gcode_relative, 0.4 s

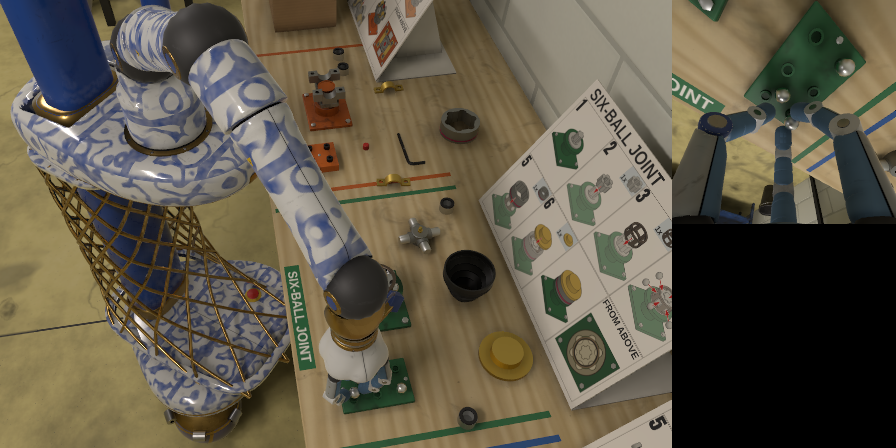R 579 -244 38, 1 0 -100, 77 -64 0, 18, tips 0 -18 147, 15 7 148, -15 8 148. Base. Camera 751 -594 867, -32 56 -77, 87 49 0

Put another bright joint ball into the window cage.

G91 G1 X-20.9 Y30.4 Z47.1 A-1.9 B-5.1 C10.2 S16.9
